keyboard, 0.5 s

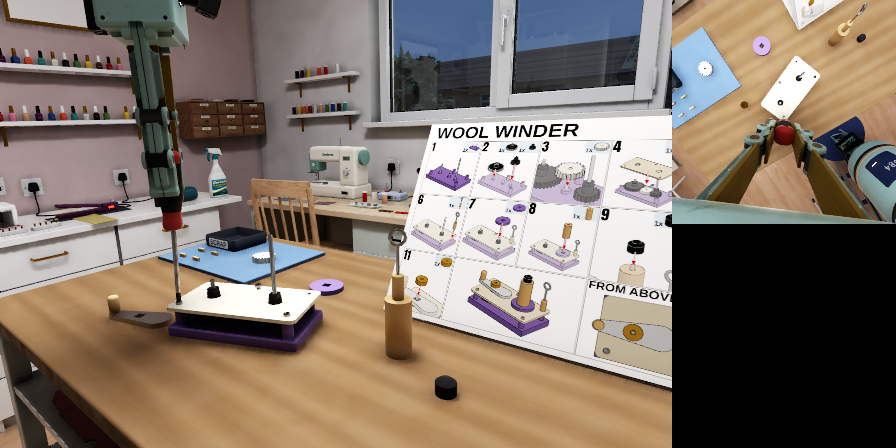R -218 52 551, 0 100 0, 19 0 -98, 31. Base. Camera 270, -1 22 98, 100 4 0

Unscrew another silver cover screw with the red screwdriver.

> a2 f1 w2 q44 x30
